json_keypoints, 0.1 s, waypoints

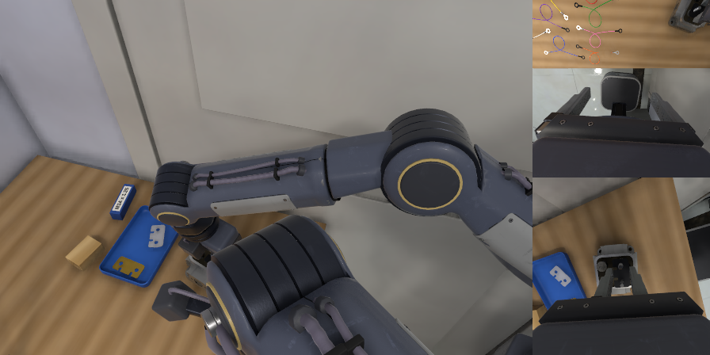R 638 -190 883, -5 -23 -97, -98 19 0, 29. L 445 23 1066, 0 0 -100, 0 -100 0, 110. Camera 410 126 1512, 25 -61 -75, -93 -38 -1
{"right": {"points": [643.4, -161.6, 999.2, 661.8, -194.3, 882.7, 613.7, -185.0, 882.7]}, "left": {"points": [445.6, 23.0, 1186.0, 445.4, -41.9, 1065.9, 445.3, 88.1, 1066.0]}}

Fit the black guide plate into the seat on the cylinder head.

{"right": {"points": [642.5, -161.2, 988.1, 658.3, -193.2, 871.7, 617.6, -185.8, 871.5]}, "left": {"points": [445.1, 22.9, 1185.9, 445.1, -42.1, 1065.9, 445.0, 87.9, 1066.0]}}
